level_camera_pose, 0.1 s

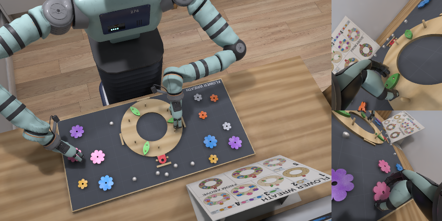R -313 1099 293, 0 100 0, 86 0 -50, 46, tips 13 11 105, 20 69 106, 5 70 105. L 87 1090 449, 0 100 0, -29 0 96, 45, tips 13 -11 104, 20 -67 105, 5 -69 105. Base. Camera 1128, 4 91 41, 100 -5 0
R422775323500600500586500450046t500500500i500500500m500500500 L522773362500600500471500596045t500500500i500500500m500500500 B500500500

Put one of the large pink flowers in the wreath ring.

R422772323500600500586500449031t501517497i500491499m500490498 L522769362500600500471500596045
